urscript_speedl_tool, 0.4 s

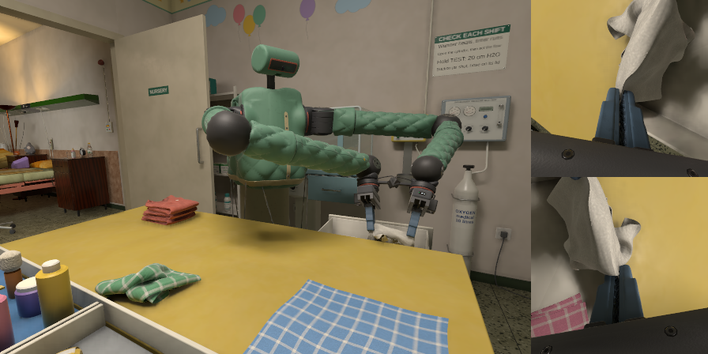R 321 292 799, -11 83 -54, -52 -52 -68, 2. L 415 292 742, -39 83 -39, 34 52 78, 3. Base. Camera 1143, 0 16 99, 100 2 0

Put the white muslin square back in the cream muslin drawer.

speedl(in_tool([-0.016, -0.060, 0.049, -0.10, 0.00, 0.01]), a=5) # right
rq_move(255) # right
speedl(in_tool([-0.014, 0.060, 0.050, 0.11, 0.00, -0.01]), a=5) # left
rq_move(241) # left
set_base([0.000, 0.000, 0.000])
